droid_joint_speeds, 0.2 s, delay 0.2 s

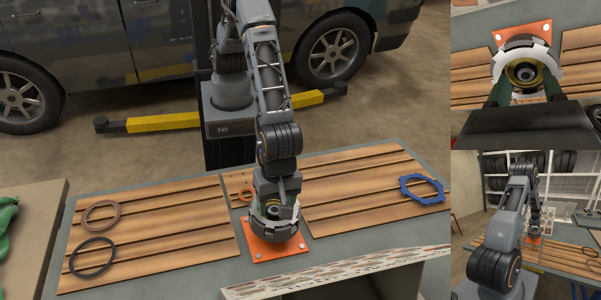R joints -4 38 94 0 48 -2, 555 39 114, 0 0 -100, 10 -99 0, 56. Torso joints 541. Base. Camera 1009 -102 673, -77 5 -64, 11 99 -5

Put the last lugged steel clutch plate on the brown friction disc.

[0.00, 0.03, 0.00, 0.00, -0.03, 0.00, 0.37, 0.000, 0.000, 0.000, 0.00]
